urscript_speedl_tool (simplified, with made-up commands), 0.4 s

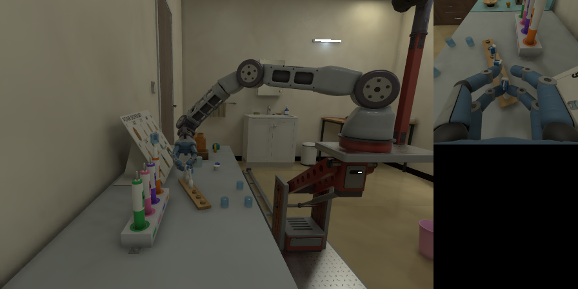R -123 272 870, 7 53 -85, -100 0 -8, 16, tips 18 -16 147, 18 16 146, -18 7 143, -18 -8 143. Camera 347, 0 21 98, 100 -2 0

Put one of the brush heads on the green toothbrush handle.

speedl(in_tool([0.079, -0.007, -0.039, -0.07, -0.16, 0.27]), a=5)
rq_move(222)
set_thumb([0.000, 0.000, 0.000])
set_index([0.000, 0.000, 0.000])
set_middle([0.000, 0.000, 0.000])
set_ring([0.000, 0.000, 0.000])
